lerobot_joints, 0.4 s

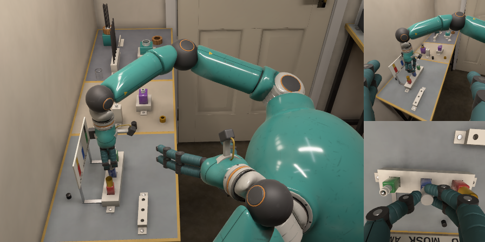R joints 136 32 -91 68 -67 87 131, 558 36 88, 0 0 -100, -37 93 0, 7, tips 0 -12 145, 12 8 145, -12 16 147. L joints 80 81 49 138 -57 95 -55, 271 204 373, 64 -69 -33, -76 -62 -17, 126, tips 0 75 145, 12 -74 147, -12 -74 147. Torso joints 359. Base. Camera 164 754 937, 18 -73 -66, -97 -24 0
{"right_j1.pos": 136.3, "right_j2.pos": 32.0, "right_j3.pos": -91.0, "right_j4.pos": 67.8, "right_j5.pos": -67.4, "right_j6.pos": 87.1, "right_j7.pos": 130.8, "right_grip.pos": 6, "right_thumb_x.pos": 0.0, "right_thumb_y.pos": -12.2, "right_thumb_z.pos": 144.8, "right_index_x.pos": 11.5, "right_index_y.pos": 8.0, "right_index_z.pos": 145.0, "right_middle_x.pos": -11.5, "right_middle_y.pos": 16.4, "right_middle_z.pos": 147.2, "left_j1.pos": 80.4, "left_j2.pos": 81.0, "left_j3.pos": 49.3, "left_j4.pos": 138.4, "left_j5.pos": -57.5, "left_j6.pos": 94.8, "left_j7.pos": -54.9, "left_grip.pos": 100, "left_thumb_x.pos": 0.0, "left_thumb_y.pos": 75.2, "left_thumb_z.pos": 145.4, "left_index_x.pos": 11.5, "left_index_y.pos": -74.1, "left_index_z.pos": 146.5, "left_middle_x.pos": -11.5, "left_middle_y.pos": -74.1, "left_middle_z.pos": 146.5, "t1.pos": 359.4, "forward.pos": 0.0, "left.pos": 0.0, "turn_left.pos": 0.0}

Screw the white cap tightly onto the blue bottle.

{"right_j1.pos": 136.3, "right_j2.pos": 31.9, "right_j3.pos": -91.0, "right_j4.pos": 67.7, "right_j5.pos": -67.5, "right_j6.pos": 87.1, "right_j7.pos": 130.9, "right_grip.pos": 12, "right_thumb_x.pos": 0.0, "right_thumb_y.pos": -16.9, "right_thumb_z.pos": 145.2, "right_index_x.pos": 11.5, "right_index_y.pos": 12.7, "right_index_z.pos": 144.9, "right_middle_x.pos": -11.5, "right_middle_y.pos": 20.6, "right_middle_z.pos": 147.1, "left_j1.pos": 80.4, "left_j2.pos": 81.0, "left_j3.pos": 49.3, "left_j4.pos": 138.4, "left_j5.pos": -57.5, "left_j6.pos": 94.8, "left_j7.pos": -54.9, "left_grip.pos": 100, "left_thumb_x.pos": 0.0, "left_thumb_y.pos": 75.2, "left_thumb_z.pos": 145.4, "left_index_x.pos": 11.5, "left_index_y.pos": -74.1, "left_index_z.pos": 146.5, "left_middle_x.pos": -11.5, "left_middle_y.pos": -74.1, "left_middle_z.pos": 146.5, "t1.pos": 359.4, "forward.pos": 0.0, "left.pos": 0.0, "turn_left.pos": 0.0}
